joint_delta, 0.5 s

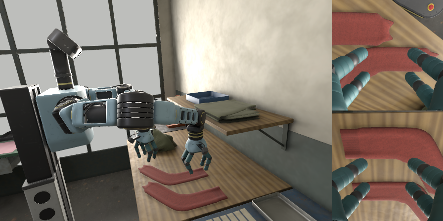R joints 108 59 -124 94 -82 71 41, 495 -336 160, 0 0 -100, -99 17 0, 50, tips 19 -33 131, 19 33 131, -19 33 131, -19 -33 131. L joints 91 -8 -101 87 92 -79 28, 343 -131 162, -1 0 -100, -40 92 0, 49, tips 19 33 131, 19 -33 131, -19 -33 131, -19 33 131. Torso joints 695. Base. Camera 125 -890 589, 40 88 -25, 90 -43 -8

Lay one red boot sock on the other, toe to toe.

R452475496453499459480501t500500500i500500500m500500500r500500500 L334476589436329405470501t500500500i500500500m500500500r500500500
